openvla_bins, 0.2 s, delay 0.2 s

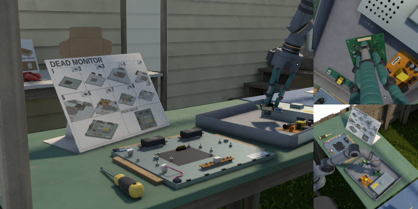R 434 -12 1451, -24 90 36, 86 3 50, 28. Base. Camera 362, 0 -98 -20

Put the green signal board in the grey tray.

128 132 129 128 128 128 37 128 128 128
